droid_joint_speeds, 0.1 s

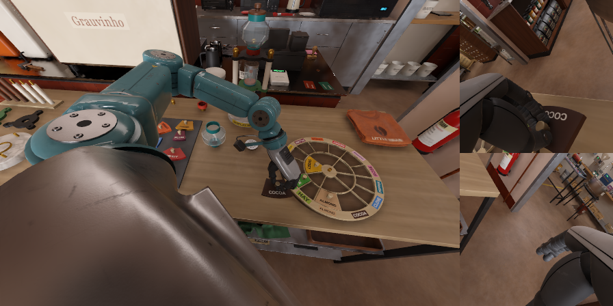R joints -6 49 49 139 56 -108 28, 328 -460 202, 0 0 -100, 94 -34 0, 96, tips 15 -12 123, 21 106 124, 4 106 125. L joints 86 60 -95 126 91 -47 -22, 363 141 96, -1 0 -100, -12 99 0, 7, tips 15 -35 124, 24 -58 125, 7 -57 125. Torso joints 313. Base. Head 52 52. Camera 114 59 522, 38 49 -78, 78 -62 0

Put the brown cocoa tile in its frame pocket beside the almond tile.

[0.00, 0.01, -0.01, 0.00, 0.00, 0.00, 0.01, 0.00, 0.000, 0.000, 0.000, 0.000, 0.000, 0.000, 0.000, 0.000, 0.000, 0.00, -1.00, 0.13, -0.95, -0.13, -0.04, 0.45, 1.00, 0.000, 0.000, 0.000, 0.000, 0.000, 0.000, 0.000, 0.000, 0.000, 0.000, 0.000, 0.000, 0.00, 0.00, 0.00]
